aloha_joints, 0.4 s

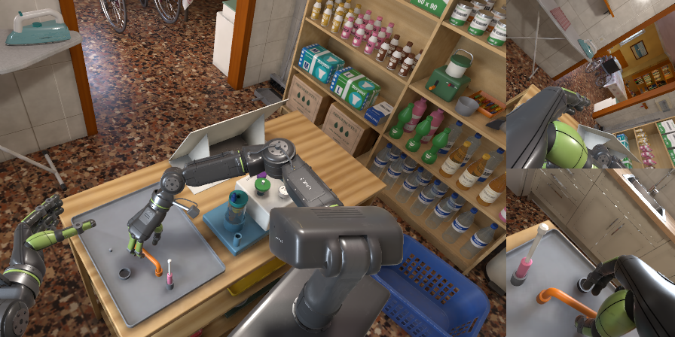R joints 88 26 -106 79 125 -45 -56, 503 -14 90, 0 4 -100, -2 100 4, 36, tips 15 21 124, 24 73 125, 6 72 125, -10 40 66, -21 39 60. L joints 43 58 -16 118 93 -47 92, 483 163 432, 7 -100 0, -97 -7 25, 96, tips 15 12 123, 21 -106 124, 4 -106 125, -13 -107 122, -28 -104 102. Torso joints 475. Base. Camera -7 330 1060, 38 -60 -71, -75 -65 15
[0.743, 1.016, -0.271, 2.051, 1.630, -0.819, 1.602, 1.00, 0.015, 0.012, 0.123, 0.021, -0.106, 0.124, 0.004, -0.106, 0.125, -0.013, -0.107, 0.122, -0.028, -0.104, 0.102, 1.540, 0.447, -1.858, 1.379, 2.180, -0.784, -0.970, 0.38, 0.015, 0.021, 0.124, 0.024, 0.073, 0.125, 0.006, 0.072, 0.125, -0.010, 0.040, 0.066, -0.021, 0.039, 0.060, 0.475, 0.000, 0.000, 0.000]

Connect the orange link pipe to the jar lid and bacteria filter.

[0.743, 1.017, -0.270, 2.052, 1.630, -0.818, 1.603, 1.00, 0.015, 0.012, 0.123, 0.021, -0.106, 0.124, 0.004, -0.106, 0.125, -0.013, -0.107, 0.122, -0.028, -0.104, 0.102, 1.474, 0.428, -1.849, 1.336, 2.159, -0.768, -1.010, 0.38, 0.015, 0.021, 0.124, 0.024, 0.073, 0.125, 0.006, 0.072, 0.125, -0.010, 0.040, 0.066, -0.021, 0.039, 0.060, 0.475, 0.000, 0.000, 0.000]
